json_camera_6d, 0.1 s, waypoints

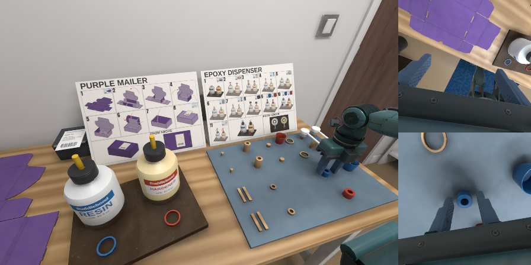R 425 124 596, 0 80 60, 100 -5 6, 40. L -542 -28 144, 0 81 59, 88 -28 38, 110. Base. Head -19 36. Camera 486, 0 -80 -59
{"right": {"position": [0.425, 0.124, 0.596], "rotation": [-0.079, -0.594, 0.801, 0.997, -0.050, 0.062], "gripper": 0.040}, "left": {"position": [-0.542, -0.028, 0.144], "rotation": [-0.472, -0.521, 0.711, 0.882, -0.280, 0.380], "gripper": 0.110}, "base": [0.000, 0.000, 0.000], "head": [-0.328, 0.637]}

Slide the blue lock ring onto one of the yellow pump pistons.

{"right": {"position": [0.425, 0.124, 0.596], "rotation": [-0.079, -0.594, 0.800, 0.997, -0.049, 0.062], "gripper": 0.020}, "left": {"position": [-0.542, -0.028, 0.145], "rotation": [-0.471, -0.520, 0.712, 0.882, -0.284, 0.377], "gripper": 0.110}, "base": [0.000, 0.000, -0.001], "head": [-0.326, 0.636]}
